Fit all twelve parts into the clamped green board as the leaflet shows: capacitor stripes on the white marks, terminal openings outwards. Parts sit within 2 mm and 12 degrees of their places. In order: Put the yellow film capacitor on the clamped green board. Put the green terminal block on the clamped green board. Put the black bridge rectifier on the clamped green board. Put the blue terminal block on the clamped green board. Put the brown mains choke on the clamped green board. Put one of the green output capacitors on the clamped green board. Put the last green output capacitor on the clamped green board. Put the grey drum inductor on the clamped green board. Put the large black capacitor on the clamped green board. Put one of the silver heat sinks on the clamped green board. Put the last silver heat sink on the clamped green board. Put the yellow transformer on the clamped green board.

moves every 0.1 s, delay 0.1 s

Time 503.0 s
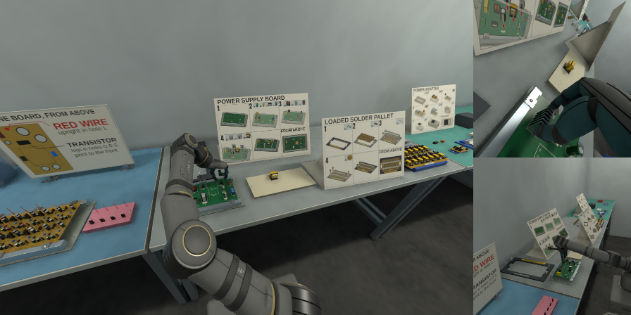C536 R483617376501600500597499526016t514519605i513558606m505538554e477585292

Rt500498500i500503500
Rt500497500i500503500
R501498500t500495500i500506500m500499503
R501495500t500497500i500504500m500499505
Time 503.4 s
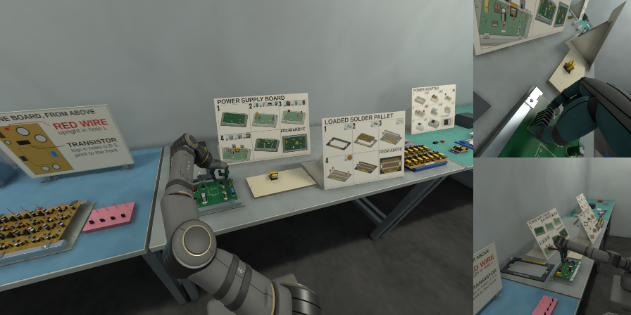C536 R483618376501600500597499526021t513516605i513562606m505538555e477585292

R504487501501497501500i500502499m500499506
R508481503504494502500m500500505
R518479506509485503500t499500500
R529482509514477503500
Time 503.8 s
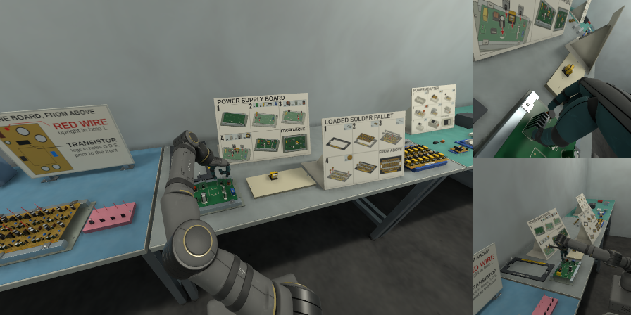C536 R485613377499600504595499531023t513515605i513564605m505537561e478581289

R540488512517469501500m500500501
R548492513518464498500
R553495514517461494500
R555497514514459491500
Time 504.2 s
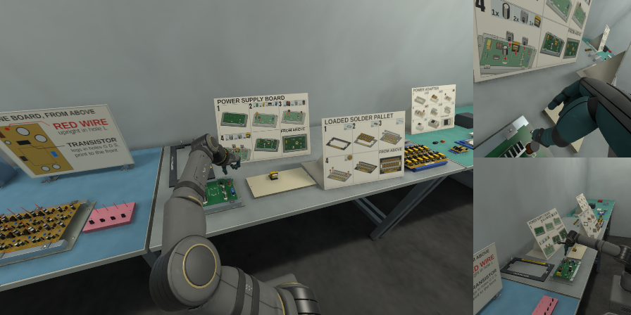C536 R498609382494598521577491563023t513515605i513564605m505537562e483571275

R556499513510458488500
R557500513506458486500
R557502512500458485500
R557503511495459485500
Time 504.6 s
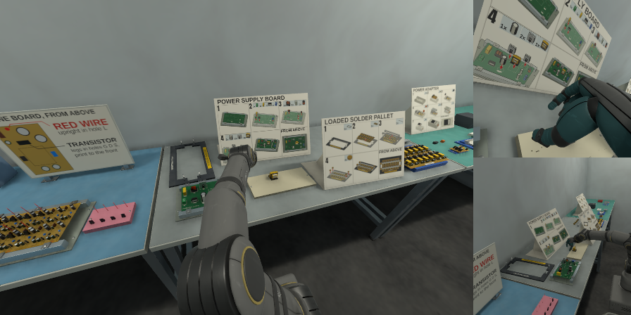C536 R516608386496596527538476589023t513515605i513564605m505537562e504556273

R556505510489459487500
R554508510486460489500
R549512509483464493500
R542514507483469496500
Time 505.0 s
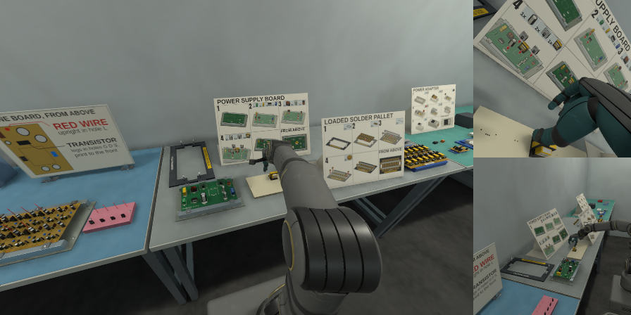C536 R533610389500599513493487599023t513515605i513564605m505537562e533551281

R530517504486478499500
R519518502491486500500
R509514501
R503508501
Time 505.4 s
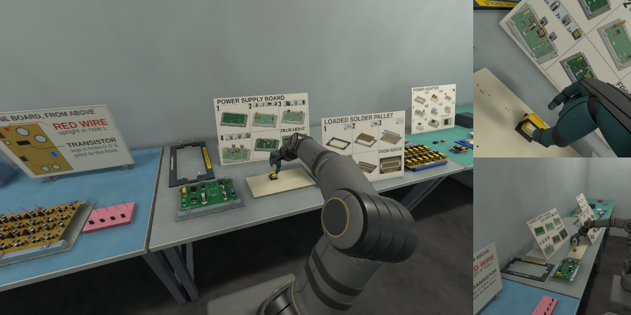C536 R541616390500600500473500596023t513515605i513564605m505537562e547555288

hold
hold
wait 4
R499499500
hold
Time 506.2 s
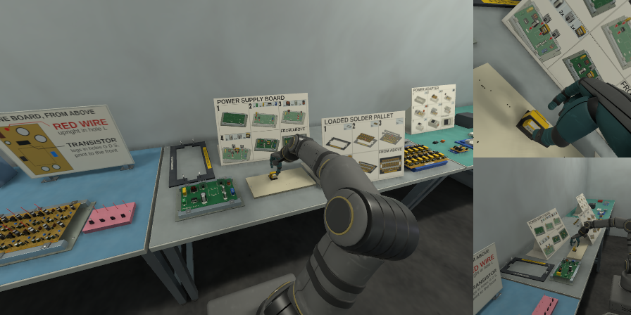C536 R541616390500600500473500596023t513515605i513564605m505537562e548555289

hold
hold
hold
R500506501
R500512501
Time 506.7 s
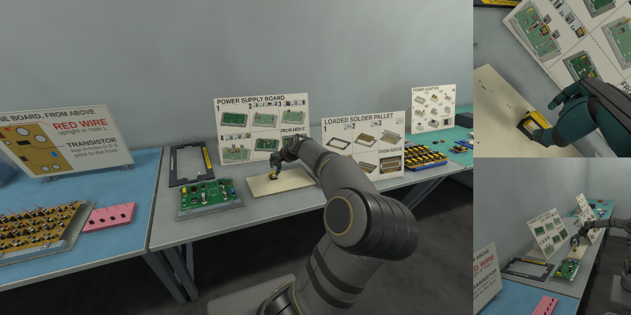C536 R541616390500600500473500596023t513515605i513564605m505537562e548555289

R500517500
R499518500
R499513500
hold
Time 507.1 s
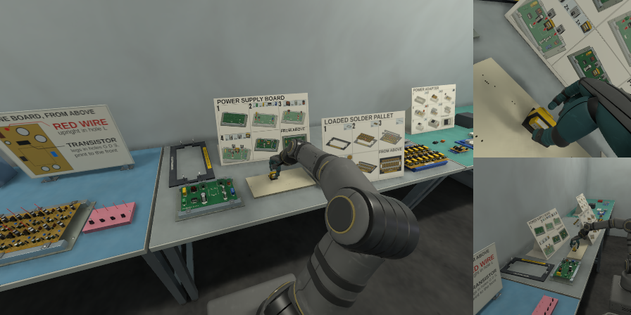C536 R540622390500600500473500596023t513515605i513564605m505537562e549555290

hold
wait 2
Rt500506499i500496500
hold
Rt500505500i500496500
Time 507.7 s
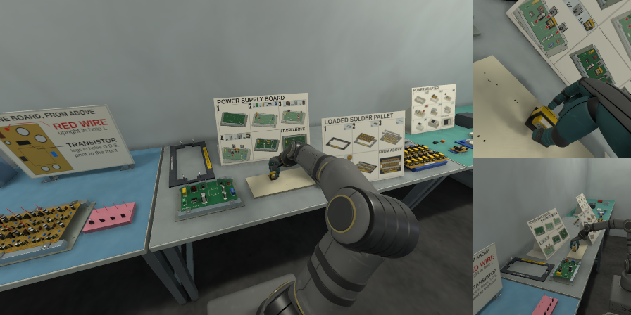C536 R540622390500600500473500596019t513517604i513562605m505537562e549556290

Rt500503500i500496500
Rt500503500i500496500
Rt500499500i500496500
Rt500501500i500499500
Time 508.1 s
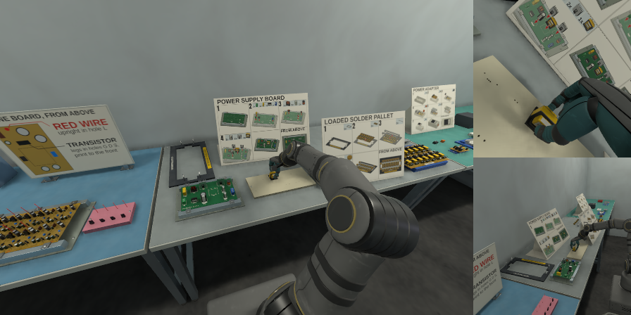C536 R540622390500600500473500596015t513520605i513557605m505537562e549556290

Rt500505499i500496499m500500499
Rt501510498i501493498m500500497
Rt501509498
R500495500t501509498i501493498m500500497
R500487500m500500497
R497474500502500500500
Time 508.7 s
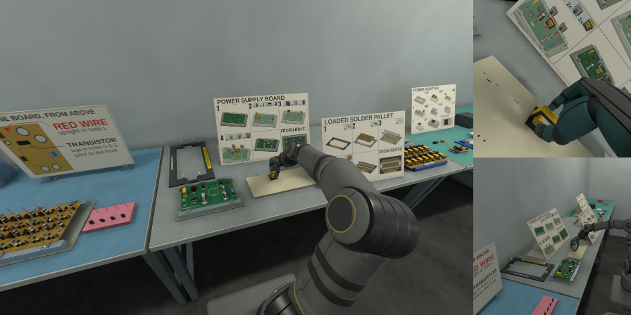C536 R540621390500600500473500596012t513522604i513557605m506537558e549555289

R492461500505500499500m500500497
R480455499510500500500e469488480
R463457497516500500500e448486473
R448468495520499501500m500500498e425489470
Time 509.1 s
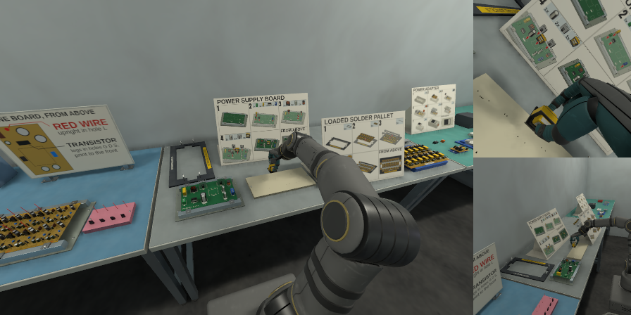C536 R535608390500600509473491596012t513522604i513557605m506537555e541552284

R437479491521500503500e418496467
R431487487518500505500
R428490482513500507500m500501499
R428492477506500507500
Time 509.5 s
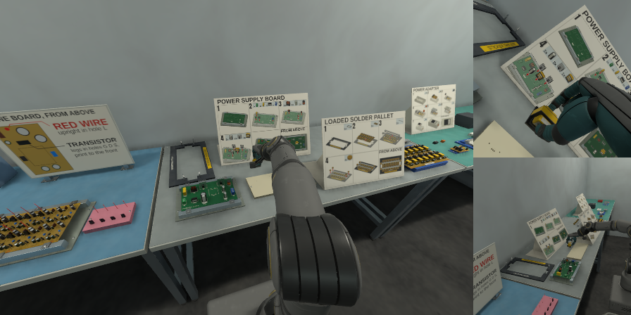C536 R514602386496595530473470592013t513522604i513557605m506537554e517552273

R428497472497499506500
R429502468489499503500e458518475
R431508464482499499500e460520481
R437515463478500496500
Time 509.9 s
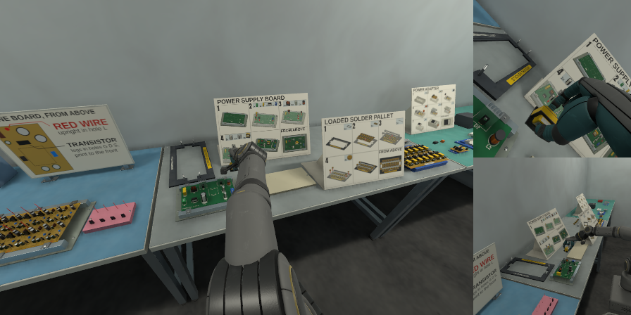C536 R490602376492597523473476593013t513522604i513557605m506538553e503557264

R449525466478501493500
R463533473482501493500
R479534484488500495500
R490529492
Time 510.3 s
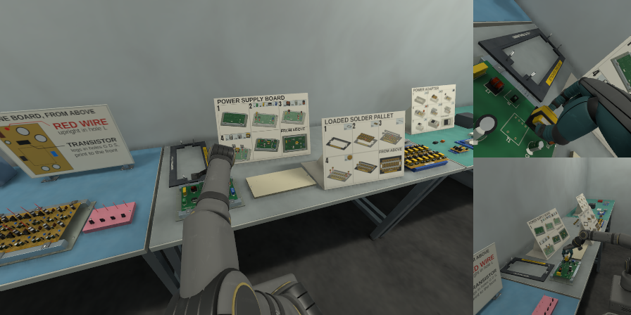C536 R476613365500600501473499596013t513522604i513557605m506538553e494563262

R497518498
hold
hold
hold
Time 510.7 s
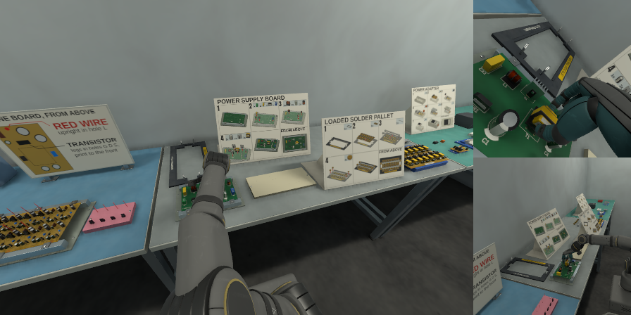C536 R476616365500600500473500596013t513522604i513557605m506538553e493563263

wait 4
R502500500
hold
hold
hold
R500500501
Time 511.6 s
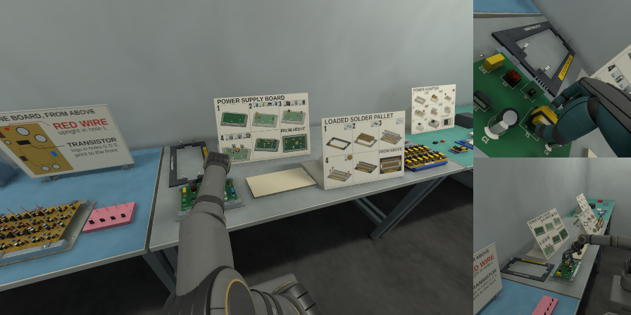C536 R476616365500600500473500596013t513522604i513557605m506538553e493563263

R500502501
R500504500
R501504501
hold
hold
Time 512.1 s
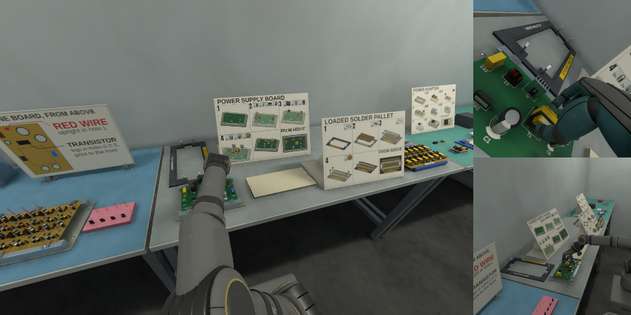C536 R476617365500600500473500596013t513522604i513557605m506538553e493563263

R500500500
hold
R500500499
R501500499
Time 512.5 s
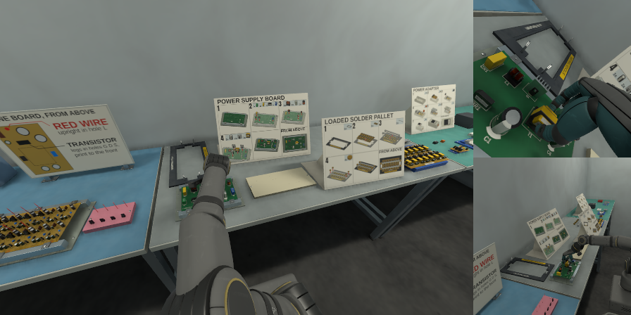C536 R476617365500600500473500596013t513522604i513557605m506538553e493563263

R502500500
R502500501
R502500502
R501501501
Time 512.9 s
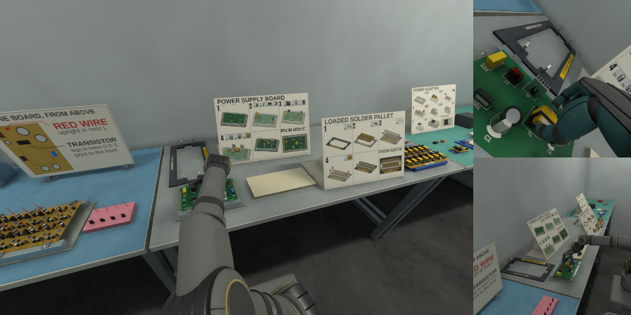C536 R476618364500600500473500596013t513522604i513557605m506538553e493562263

R500502501
R500503500
hold
hold
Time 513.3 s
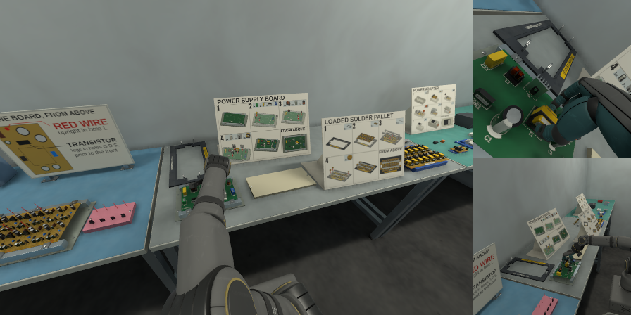C536 R476618364500600500473500596013t513522604i513557605m506538553e493563263

hold
R501500501
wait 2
R500501501t500506499i501494499
Rt500502500i500498500
Rt500499500i500501500
Rt500499500i500501500
R501501500t500498500i500502500
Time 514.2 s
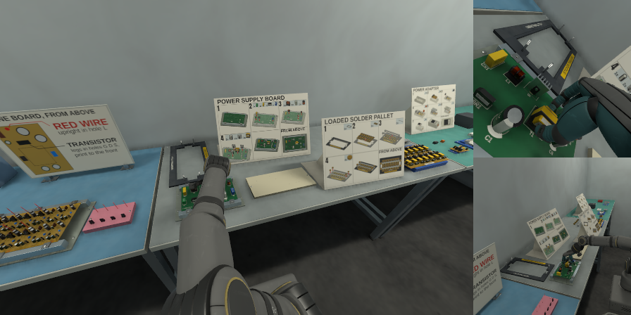C536 R476619365500600500473500596015t513520604i513558605m506538553e493563263

Rt500498500i500503500
R501498500t500494500i500506500m500500501
R501495501t500494500i500506500m500499504
R501485501t500495500m500498506
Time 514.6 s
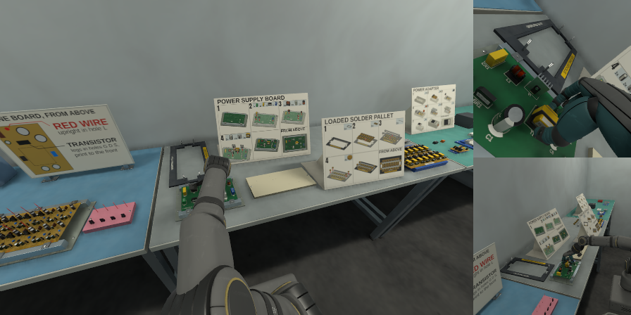C536 R476618364500600500473500596022t512515604i513564605m506537554e493562263

R502475502501500500500m500499506
R507460506506500502500i500501500m500500505
R515451511513500505500
R531452519524499509500
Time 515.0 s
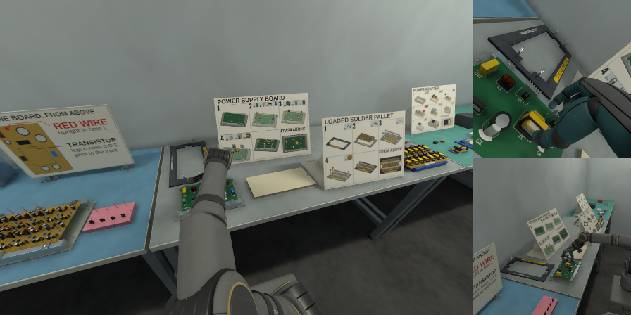C536 R478608366498600506473494596025t512513604i513566605m506536561e495562261

R548461524532499510500
R565477522530500506500m500500501e543481486
R575490516522502501500e531487493
R574500506508503497500e507496501
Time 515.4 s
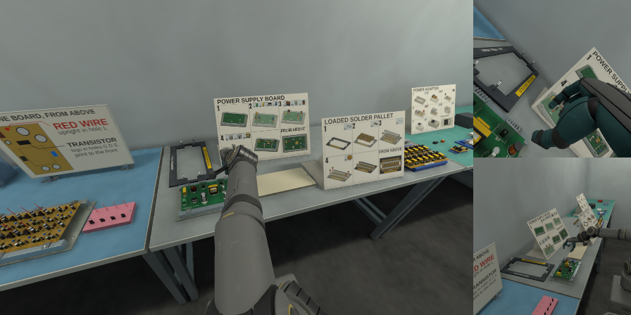C536 R494597374490593536473463589025t512513604i513566605m506537562e507556257

R565503498498502495500e489503508
R548506494492501496500e485504511
R532508494492500497500
R517508496494500498500
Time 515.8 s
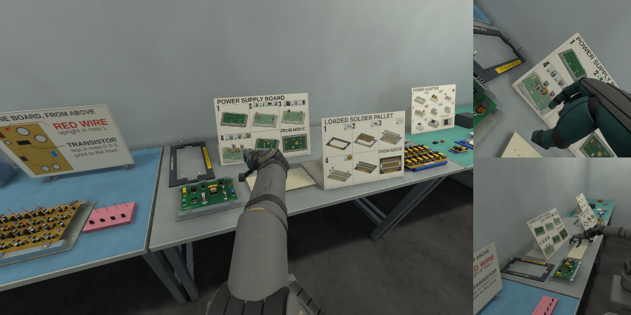C536 R512599373494594533473467590026t512513604i513566605m506537562e504557259

hold
hold
hold
hold
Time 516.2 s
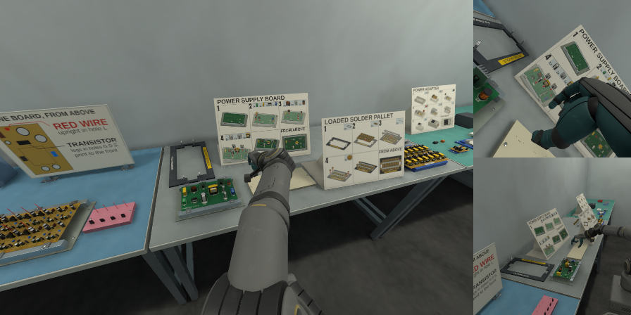C536 R514600372495595531473469591026t512513604i513566605m506537562e504557260

hold
hold
hold
hold
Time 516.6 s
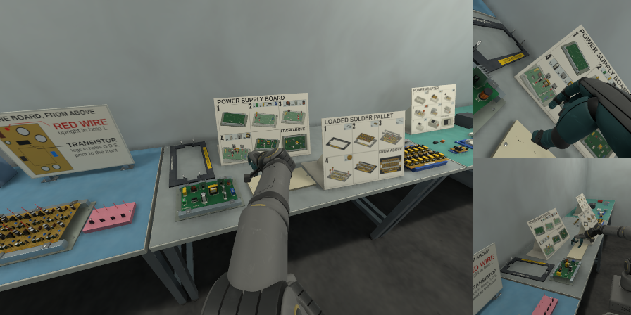C536 R514600372495595531473469591026t512513604i513566605m506537562e504557260

hold
hold
hold
hold
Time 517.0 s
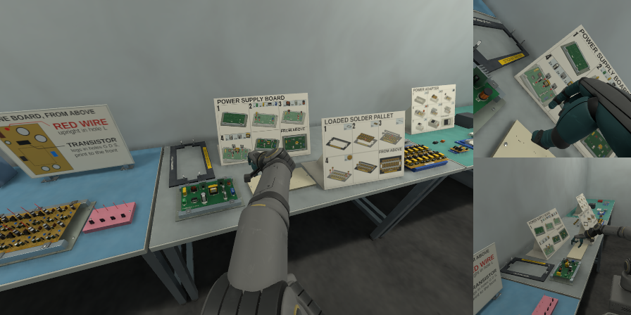C536 R514600372495595531473469591026t512513604i513566605m506537562e504557260

done
